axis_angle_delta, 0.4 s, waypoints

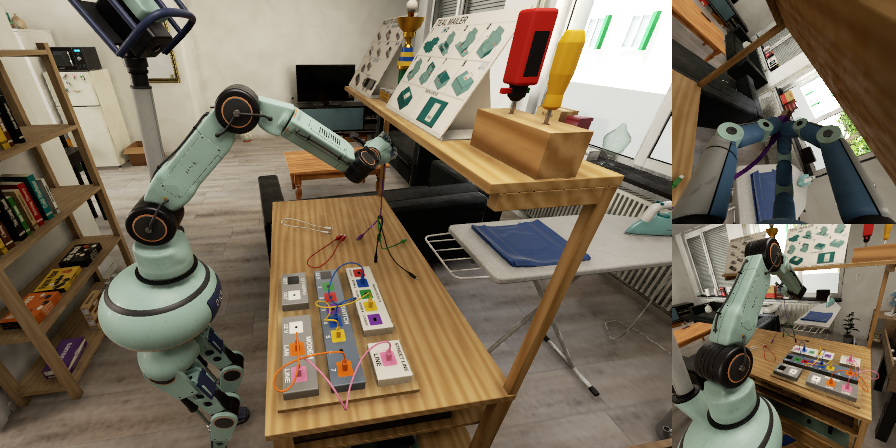R 698 218 1277, 58 82 0, 71 -50 50, 3, tips 0 -12 145, 3 2 141, -12 7 145. Base. Camera 351 -819 1580, 14 85 -50, 99 -16 0

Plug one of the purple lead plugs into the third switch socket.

position: 0.0 0.0 0.0; rotation: -0.10 -0.04 0.99 0.6; gripper: 0.0; thumb: 0.0 1.5 -0.9; index: -0.2 -0.2 -0.1; middle: 1.8 -1.6 -1.4
base: 0.0 0.0 0.0
